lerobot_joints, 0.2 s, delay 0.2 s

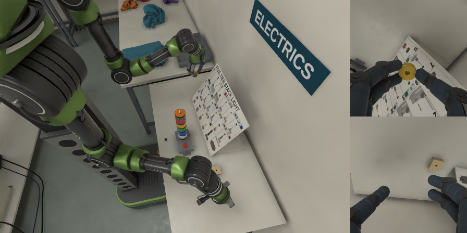R joints 27 -12 113 -14 -62 -128, 444 -383 171, 30 17 -94, -36 93 5, 56, tips 0 -37 145, 12 37 147, -12 36 147. L joints -6 -1 117 -21 -84 -149, 492 214 250, -2 -1 -100, 87 49 -3, 18, tips 0 18 145, 12 -18 147, -12 -16 147. Torso joints 740. Base. Camera 301 -519 947, 3 56 -83, 98 -18 -9
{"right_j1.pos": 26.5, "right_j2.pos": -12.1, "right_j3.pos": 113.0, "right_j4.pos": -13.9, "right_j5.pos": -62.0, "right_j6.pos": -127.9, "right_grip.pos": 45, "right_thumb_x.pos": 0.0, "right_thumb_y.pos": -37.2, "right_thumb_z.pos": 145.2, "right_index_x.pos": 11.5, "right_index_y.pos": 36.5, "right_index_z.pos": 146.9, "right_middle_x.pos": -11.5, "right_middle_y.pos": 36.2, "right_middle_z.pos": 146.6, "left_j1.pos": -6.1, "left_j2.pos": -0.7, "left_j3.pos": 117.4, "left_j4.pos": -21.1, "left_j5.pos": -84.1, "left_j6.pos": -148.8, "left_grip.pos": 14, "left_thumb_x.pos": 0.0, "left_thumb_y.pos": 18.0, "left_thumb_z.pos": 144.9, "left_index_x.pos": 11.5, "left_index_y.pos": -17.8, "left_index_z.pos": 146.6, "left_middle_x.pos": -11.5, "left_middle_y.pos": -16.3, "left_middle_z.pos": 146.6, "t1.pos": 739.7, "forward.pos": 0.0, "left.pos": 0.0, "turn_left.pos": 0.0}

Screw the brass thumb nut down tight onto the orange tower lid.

{"right_j1.pos": 26.5, "right_j2.pos": -12.1, "right_j3.pos": 113.0, "right_j4.pos": -13.8, "right_j5.pos": -62.0, "right_j6.pos": -127.9, "right_grip.pos": 45, "right_thumb_x.pos": 0.0, "right_thumb_y.pos": -36.6, "right_thumb_z.pos": 145.2, "right_index_x.pos": 11.5, "right_index_y.pos": 36.0, "right_index_z.pos": 146.9, "right_middle_x.pos": -11.5, "right_middle_y.pos": 36.5, "right_middle_z.pos": 146.6, "left_j1.pos": -21.2, "left_j2.pos": -1.3, "left_j3.pos": 128.9, "left_j4.pos": -26.6, "left_j5.pos": -98.2, "left_j6.pos": -144.9, "left_grip.pos": 3, "left_thumb_x.pos": 0.0, "left_thumb_y.pos": 13.5, "left_thumb_z.pos": 144.1, "left_index_x.pos": 11.5, "left_index_y.pos": -13.7, "left_index_z.pos": 145.7, "left_middle_x.pos": -11.5, "left_middle_y.pos": -13.4, "left_middle_z.pos": 145.6, "t1.pos": 739.7, "forward.pos": 0.1, "left.pos": 0.0, "turn_left.pos": 0.0}
